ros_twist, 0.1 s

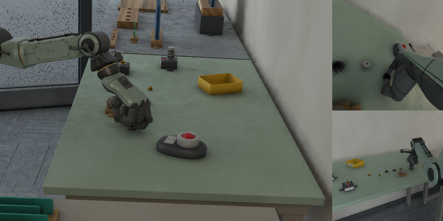R 569 -453 754, 0 0 -100, 57 -82 0, 9, tips 22 35 129, 24 73 131, 8 53 81, -13 49 72. Camera 83 -1817 1416, 37 85 -38, 93 -37 6

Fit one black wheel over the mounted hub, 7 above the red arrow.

twist: {linear: {x: 0.000, y: -0.001, z: 0.042}, angular: {x: 0.00, y: 0.00, z: 0.00}}
gripper: {position: 0.000}
thumb: {thumb_x: 0.000, thumb_y: 0.000, thumb_z: 0.000}
index: {index_x: 0.000, index_y: 0.000, index_z: 0.000}
middle: {middle_x: 0.000, middle_y: 0.000, middle_z: -0.026}
ring: {ring_x: 0.000, ring_y: 0.003, ring_z: -0.019}
